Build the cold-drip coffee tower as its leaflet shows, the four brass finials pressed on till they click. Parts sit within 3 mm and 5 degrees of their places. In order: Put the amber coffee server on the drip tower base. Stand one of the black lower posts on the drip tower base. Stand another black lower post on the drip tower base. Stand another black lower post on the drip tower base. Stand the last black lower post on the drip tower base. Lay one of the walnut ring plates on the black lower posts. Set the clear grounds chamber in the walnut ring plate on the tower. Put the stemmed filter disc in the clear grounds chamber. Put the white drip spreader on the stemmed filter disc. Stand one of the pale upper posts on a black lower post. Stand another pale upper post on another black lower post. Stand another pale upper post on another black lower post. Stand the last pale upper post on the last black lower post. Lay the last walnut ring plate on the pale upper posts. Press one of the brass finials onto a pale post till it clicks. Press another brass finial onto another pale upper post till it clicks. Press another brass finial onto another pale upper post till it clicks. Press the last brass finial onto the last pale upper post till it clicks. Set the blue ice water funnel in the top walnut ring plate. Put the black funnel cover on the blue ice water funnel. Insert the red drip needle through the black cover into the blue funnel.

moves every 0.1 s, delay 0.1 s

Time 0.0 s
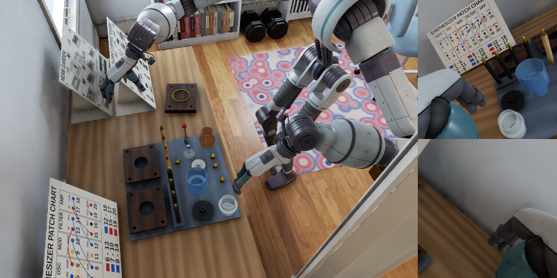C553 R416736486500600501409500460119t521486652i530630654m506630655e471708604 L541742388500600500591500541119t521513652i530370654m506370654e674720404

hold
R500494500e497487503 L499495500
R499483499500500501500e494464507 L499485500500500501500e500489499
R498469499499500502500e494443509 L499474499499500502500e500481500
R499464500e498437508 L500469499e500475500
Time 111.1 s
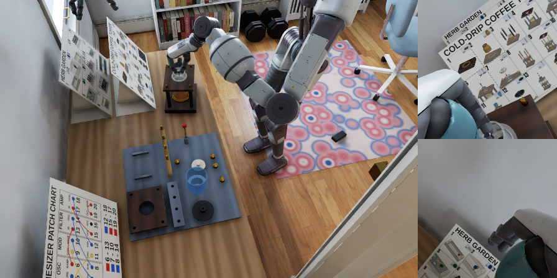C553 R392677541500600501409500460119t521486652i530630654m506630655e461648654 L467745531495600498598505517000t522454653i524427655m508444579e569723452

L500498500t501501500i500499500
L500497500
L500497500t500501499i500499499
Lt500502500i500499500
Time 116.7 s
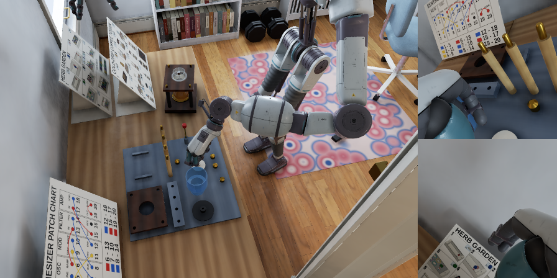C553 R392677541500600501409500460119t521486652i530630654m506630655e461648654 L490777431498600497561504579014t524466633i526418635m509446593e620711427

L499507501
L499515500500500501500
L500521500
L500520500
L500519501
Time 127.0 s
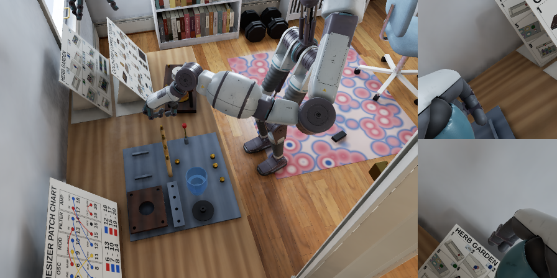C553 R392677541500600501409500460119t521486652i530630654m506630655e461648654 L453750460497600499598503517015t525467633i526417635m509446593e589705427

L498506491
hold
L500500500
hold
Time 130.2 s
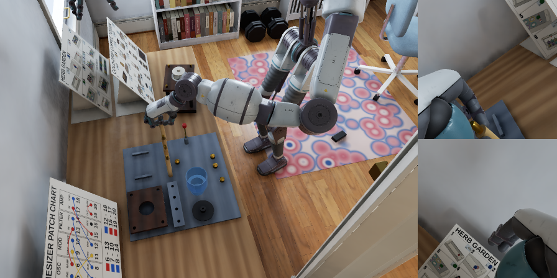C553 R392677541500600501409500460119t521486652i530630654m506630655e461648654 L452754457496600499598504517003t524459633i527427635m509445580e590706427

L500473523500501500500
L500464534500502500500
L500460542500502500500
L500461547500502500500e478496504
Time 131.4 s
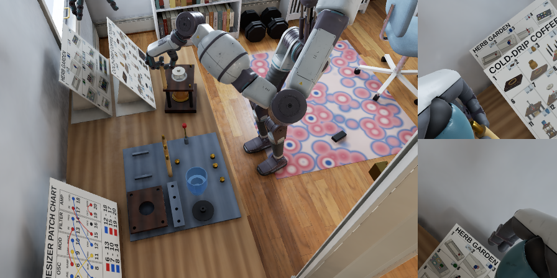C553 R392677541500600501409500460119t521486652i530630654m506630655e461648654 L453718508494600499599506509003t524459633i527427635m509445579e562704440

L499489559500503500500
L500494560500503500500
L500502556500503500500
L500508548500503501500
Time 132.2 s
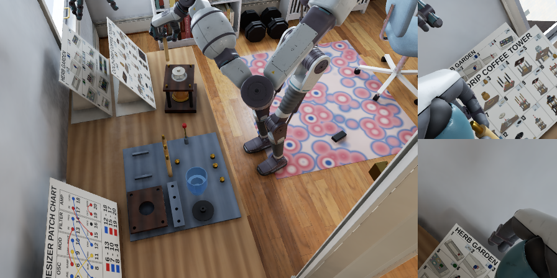C553 R392677541500600501409500460119t521486652i530630654m506630655e461648654 L453718546493600499600507503003t524459633i527427635m509445579e544709459

L500501501
hold
hold
L500510499
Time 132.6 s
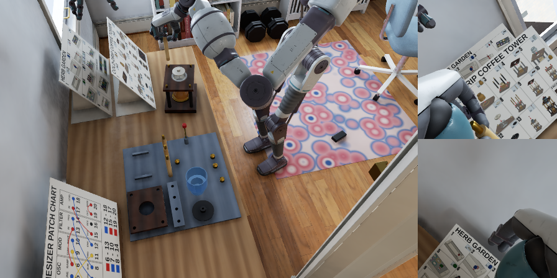C553 R392677541500600501409500460119t521486652i530630654m506630655e461648654 L453718547493600500600507502003t524459633i527427635m509445579e545709459

L500519499
L500520499499500500500
L500512500
L500509501
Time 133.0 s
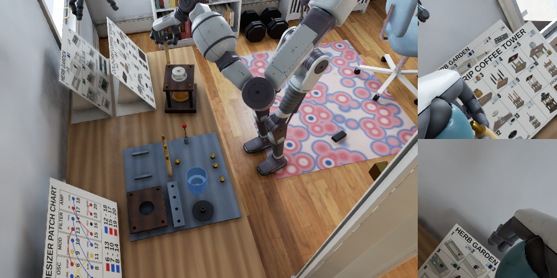C553 R392677541500600501409500460119t521486652i530630654m506630655e461648654 L453724546493600500600507502003t524459633i527427635m509445579e547712459

L500510501
L500506500
L500502500
Lt503485493m500499499
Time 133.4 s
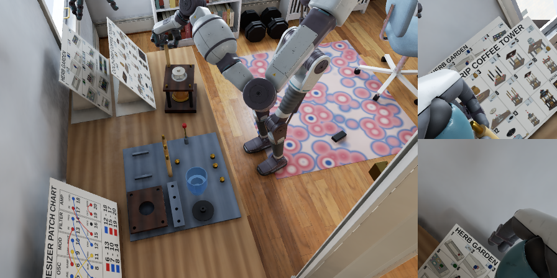C553 R392677541500600501409500460119t521486652i530630654m506630655e461648654 L453727547493600499600507502003t524459633i527427635m509445579e548713460

L500500500
hold
hold
L500503500
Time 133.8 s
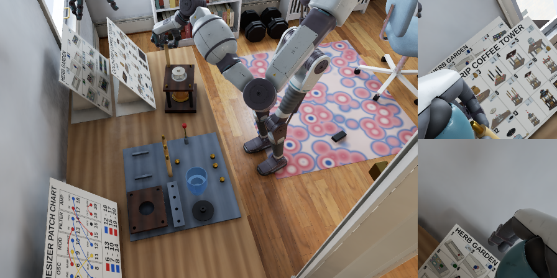C553 R392677541500600501409500460119t521486652i530630654m506630655e461648654 L453727547493600499600507502003t525459633i527427635m509444579e548713460

L500506500t502489496i503512494
Lt501496499i501504498
Lt500501500i499500500
Li499499500
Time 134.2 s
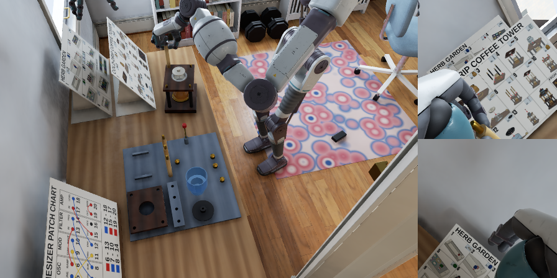C553 R392677541500600501409500460119t521486652i530630654m506630655e461648654 L453729547493600499600507502004t525460633i528427635m509444579e549714460

Lt500501500
Li500499500
Lt500503499i499497499
Lt500507500i499492499m500501504
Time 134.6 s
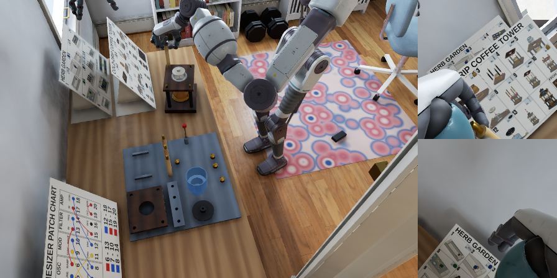C553 R392677541500600501409500460119t521486652i530630654m506630655e461648654 L453729547493600499600507502007t525462633i527425635m509444579e549714460

Lt499507500i499492499m500502508
Lt499503500i499495500m500502509
Lt500498500i500499500m500500509
Lt500497500
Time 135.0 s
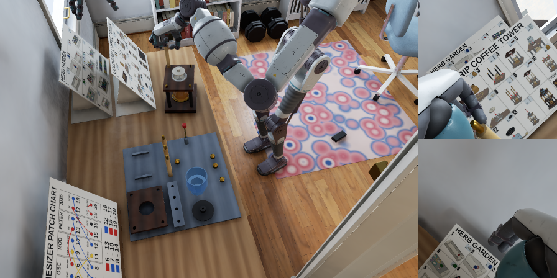C553 R392677541500600501409500460119t521486652i530630654m506630655e461648654 L453729547493600499600507502015t524467633i526417635m509446588e549714460

Lm500499504
Lm500500502
hold
Lm500500501
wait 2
L500487500
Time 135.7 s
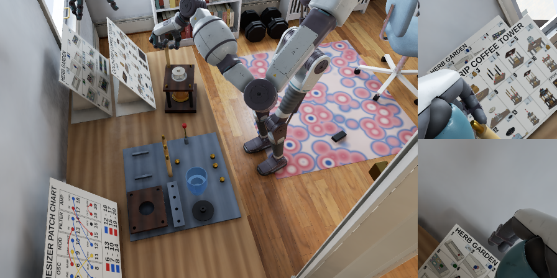C553 R392677541500600501409500460119t521486652i530630654m506630655e461648654 L453729547493600499600507502013t524465633i526418635m509446593e549714460

L500474500t500501500e489488498
L500459500i500499500e483480498
L501455499e482479499
L500462496e487483498
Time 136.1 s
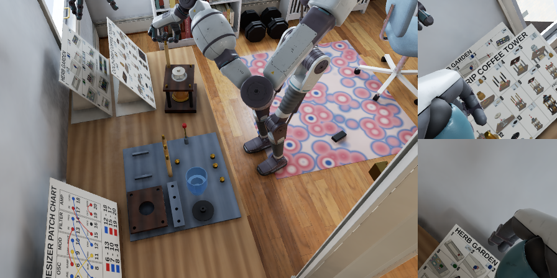C553 R392677541500600501409500460119t521486652i530630654m506630655e461648654 L453715546493600500600507502014t524466633i526417635m509446593e543708459

L500478490e496489494
L501491477e507494485
L501495464e517495477
L502502453e526497470
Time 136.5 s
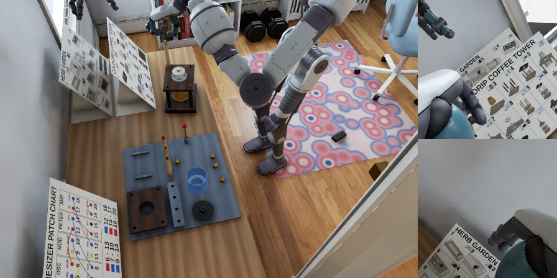C553 R392678541500600501409501460119t521486652i530630654m506630655e461649654 L453709538493600499600507502014t524466633i526417635m509446593e545704454

L502508448e532498468
L502515446501500499500e536500469
L501517446
L501518447
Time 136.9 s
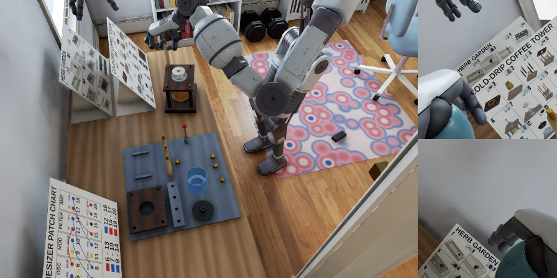C553 R392677541500600501409500460119t521486652i530630654m506630655e461648654 L453713517494600500600506502014t524466633i526417635m509446593e558704441

L502522448500500499500
L502522449
L501523449
L501524449e533496481
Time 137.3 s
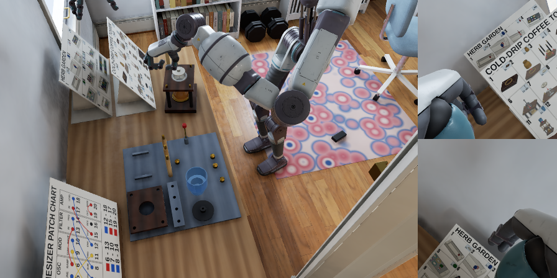C553 R392677541500600501409500460119t521486652i530630654m506630655e461648654 L454722496495600500600505502014t524466633i526417635m509446593e573704433

L502525449e532495482
L502525450500500500500e530495485
L501526450e527497488
L501527451e525497490
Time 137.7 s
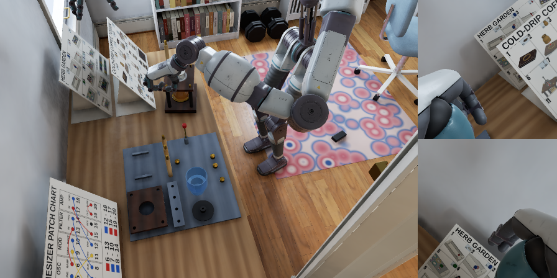C553 R392677541500600501409500460119t521486652i530630654m506630655e461648654 L454732476495600500600505502014t524466633i526417635m509446593e584702426

L502528451
L501528452500500500500
L501529453
L501527458
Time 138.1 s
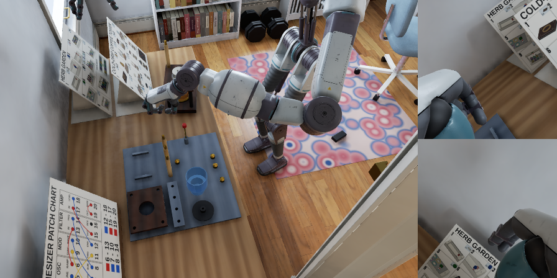C553 R392677541500600501409500460119t521486652i530630654m506630655e461648654 L454744457496600500600504501014t524466633i526417635m509446593e592701423

L501523465500499500500
L501517475
L500512483
L500505492
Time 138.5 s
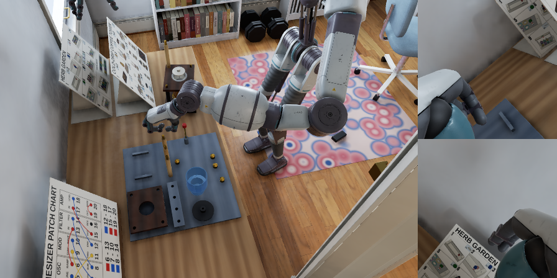C553 R392677541500600501409500460119t521486652i530630654m506630655e461648654 L455751445496600500600504502014t524466633i526417635m509446593e595701423

L500502497
hold
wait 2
L500509500
L500517500
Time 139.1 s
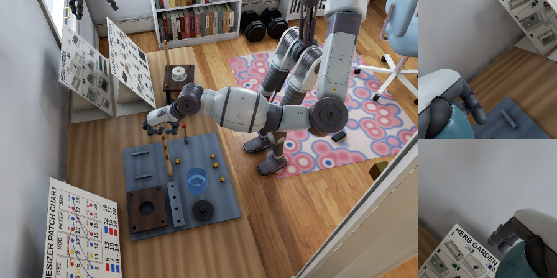C553 R392677541500600501409500460119t521486652i530630654m506630655e461648654 L455752444496600500600504502014t524466633i526417635m509446593e596701423

L500523501
L500522500500501500500
L500521500
L500518499500500500500t500499500i500501500
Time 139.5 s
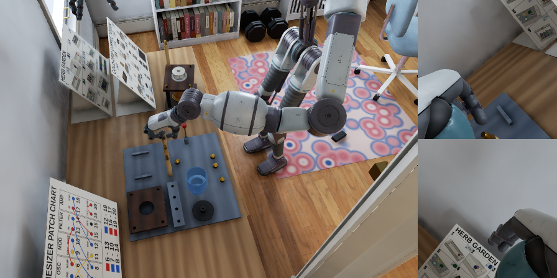C553 R392677541500600501409500460119t521486652i530630654m506630655e461648654 L455761444496600500600504502014t524466633i526417635m509446593e596705425

L500513500t500495500i500504500e500502501
L500509500
Li501504500
Li501504500
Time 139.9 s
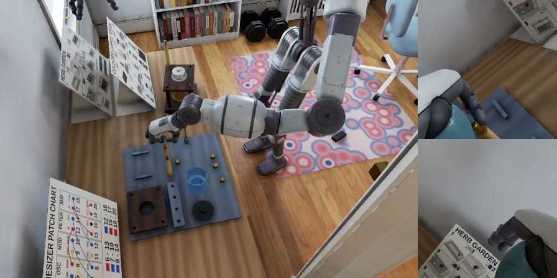C553 R392677541500600501409500460119t521486652i530630654m506630655e461648654 L455766444496600500600504502008t524462633i526420635m509446593e596705425

Li501504500
Lt500499500i500504500
Lt500498500i500504500
Lt500499499i500501499
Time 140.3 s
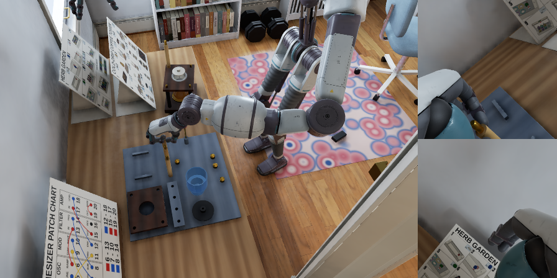C553 R392677541500600501409500460119t521486652i530630654m506630655e461648654 L455766445496600500600504502005t524461633i527425635m509446593e596705425

L500497500t501493497i501506497m500500497
L500492500t501487494i502512494m500501496
L500482500t502486493i503513493
L500475500t502485493i503514493m500500496
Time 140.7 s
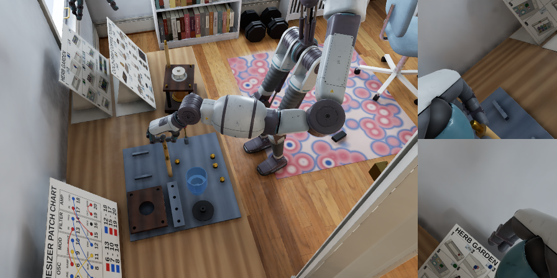C553 R392677541500600501409500460119t521486652i530630654m506630655e461648654 L455764445496600500600504502002t524459632i527426634m509446590e596704425

L501475500m500500496
L501481500m500500496
L501491500m500500496
L499496500
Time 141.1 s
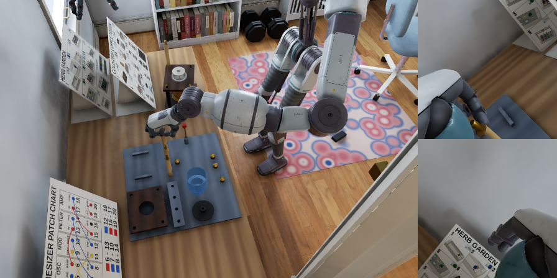C553 R392677541500600501409500460119t521486652i530630654m506630655e461648654 L455755445496600500600504502002t524458632i528426634m509446585e596702423

Lm500500496
hold
Lm500499497
L500496506
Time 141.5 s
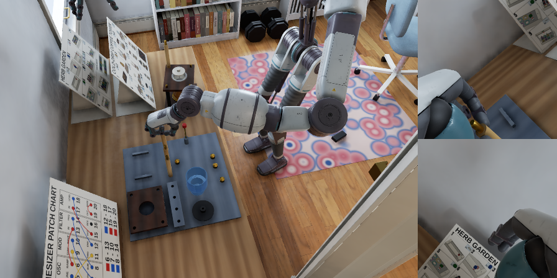C553 R392677541500600501409500460119t521486652i530630654m506630655e461648654 L455754445496600500600504502002t524458632i528426634m509446581e596702423

L500488515
L499478528
L499469538
L499463545
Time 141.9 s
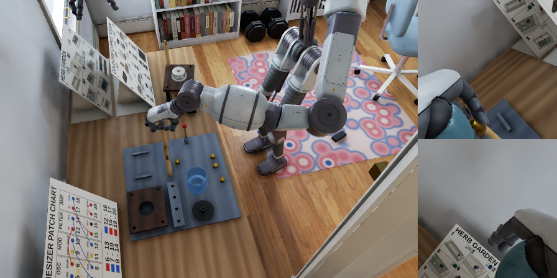C553 R392677541500600501409500460119t521486652i530630654m506630655e461648654 L455749452496600500600504502003t524458632i528426634m509445580e593702423

L499462547499500500500
L499463548e479497505
L498465549500500501500e476497506
L498465550
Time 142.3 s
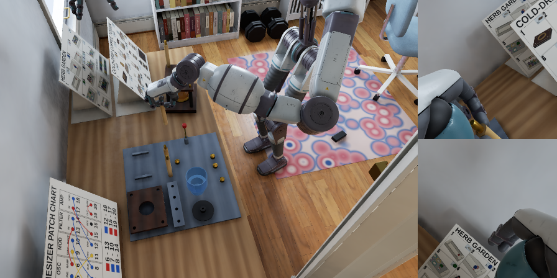C553 R392677541500600501409501460119t521486652i530630654m506630655e461648654 L454733471495600499600505502003t524458632i528426634m509445580e585701425

L499470551
L498471553
L497475554
L498482553500500500500
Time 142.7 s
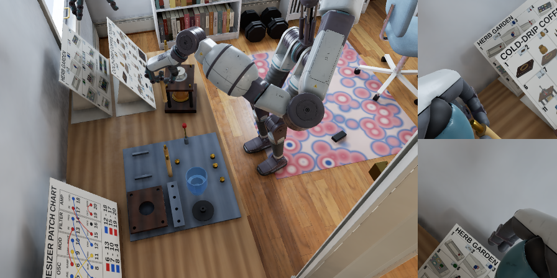C553 R392677541500600501409500460119t521486652i530630654m506630655e461648654 L454721492494600500600506502003t524458632i528426634m509445580e573702431

L499491548
L499497539
L499502527
L499503515
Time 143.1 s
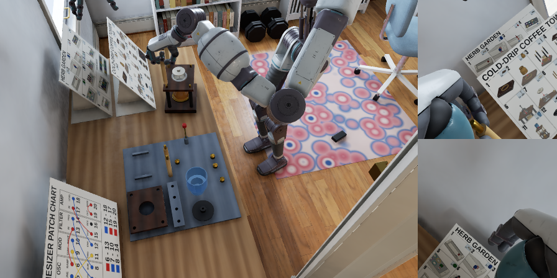C553 R392678541500600501409501460119t521486652i530630654m506630655e461648654 L453717510494600500600506502003t524458632i528426634m509445580e564705439

L500503507500501501500
hold
hold
hold
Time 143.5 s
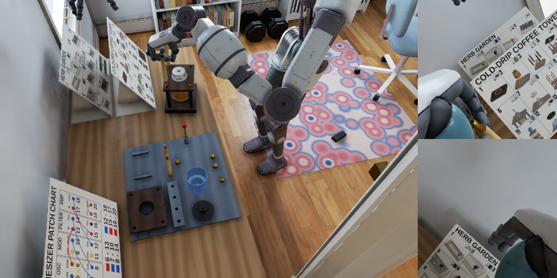C553 R392677541500600501409500460119t521486652i530630654m506630655e461648654 L453718513493600500600507501003t524458632i528426634m509445580e563706440

L500510499e503501499
L500519499e506504499
L500520499
L499512500500500500500
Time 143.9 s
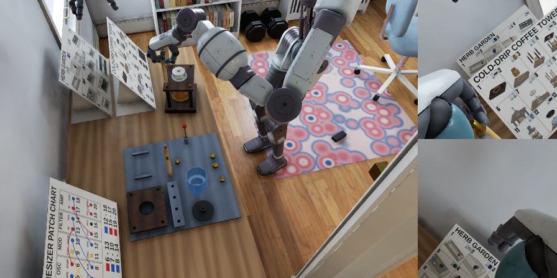C553 R392678541500600501409501460119t521486652i530630654m506630655e461649654 L453723512493600500600507501003t524458632i528426634m509445580e565707439

L500509500t503485494m500499499
L501509501
L501507501
hold
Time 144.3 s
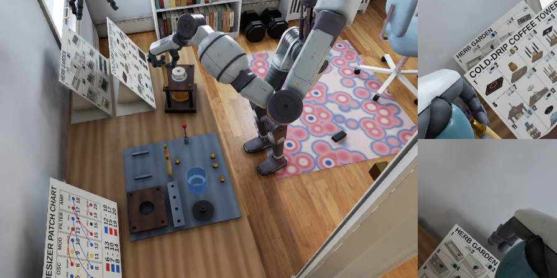C553 R392677541500600501409500460119t521486652i530630654m506630655e461649654 L453727512494600500600506501003t524458633i528426635m509444579e566709440

hold
hold
L500503500
L500505500t503489495i501511495
L500505500t501496498i500504498
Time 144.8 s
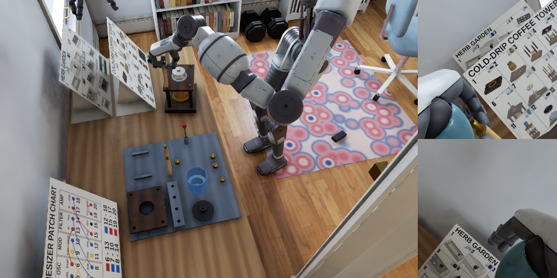C553 R392677541500600501409500460119t521486652i530630654m506630655e461649654 L453728512494600500600506501003t524458633i528426635m509444579e567709440

Lt500501500i501500500
Li501499500
Lt500501500i500499500
Lt500501500
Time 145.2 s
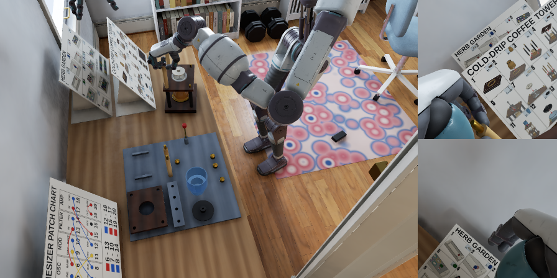C553 R392677541500600501409500460119t521486652i530630654m506630655e461648654 L453729512493600500600507501006t524460633i528424635m509444579e567709440

Lt500503500i499497500
Lt500506500i499494500m500501504
Li498494500m500502508
Lt500503500m500502509
Li499499500m500500509
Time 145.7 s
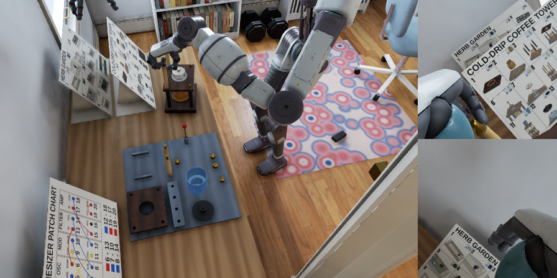C553 R392677541500600501409500460119t521486652i530630654m506630655e461649654 L453729512493600500600507501013t524465633i526419635m509446584e567709440

hold
Lm500500504
L500499500m500500502
hold
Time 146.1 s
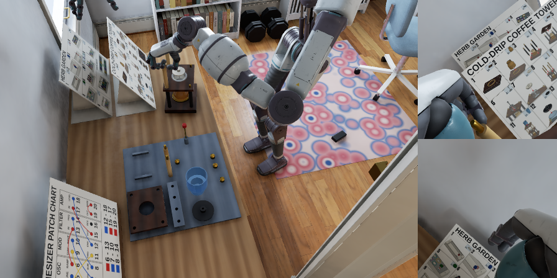C553 R392677541500600501409500460119t521486652i530630654m506630655e461649654 L453729512493600500600507501013t524466633i526418635m509446592e567709440

hold
hold
L500488500
L500474500i500499500
L500459499
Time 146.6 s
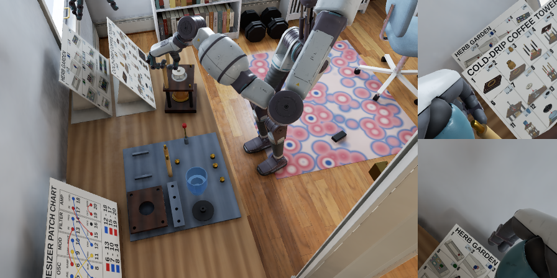C553 R392678541500600501409500460119t521486652i530630654m506630655e461649654 L453726512493600500600507501013t524466633i526418635m509446593e565708440

L501458499
L500466496
L501481491e497487493
L501494477
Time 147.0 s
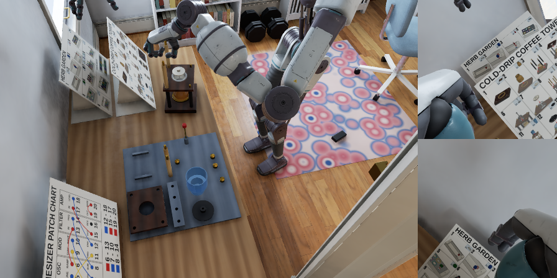C553 R392677541500600501409500460119t521486652i530630654m506630655e461648654 L453711511493600500600507501014t524466633i526417635m509446593e561702438

L502499462
L503506451500500499500
L504513446
L504519445
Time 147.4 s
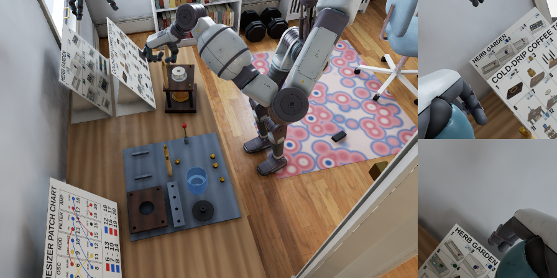C553 R392677541500600501409500460119t521486652i530630654m506630655e461648654 L454712496494600499600506501014t524466633i526417635m509446593e571699430

L503521446
L503523447e533495484
L503525448501500499500e531494486
L504528449e529496489
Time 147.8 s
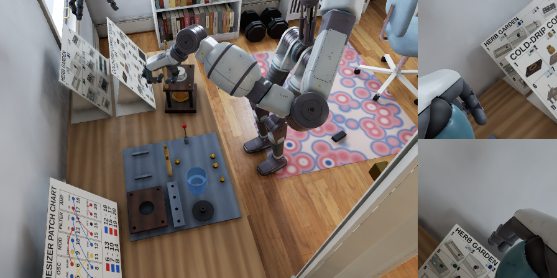C553 R392677541500600501409500460119t521486652i530630654m506630655e461648654 L455720474495600499600505501014t524466633i526417635m509446593e585698424

L503530450e526499491
L503532451e524500493
L503533452e521500495
L502532453
